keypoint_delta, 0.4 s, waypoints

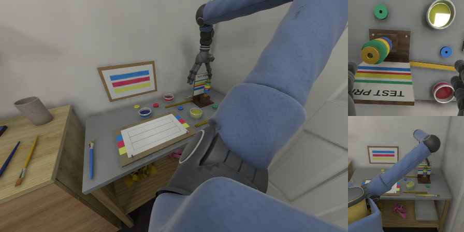R 188 293 821, -1 100 0, -87 -1 -49, 152, tips 0 -92 177, 15 90 178, -15 90 178. Base. Head -63 37. Camera 504, 0 61 79, 100 0 0

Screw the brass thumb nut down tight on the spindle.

R508500501486500493516501509t500514500i500486500m500487500 B500500500
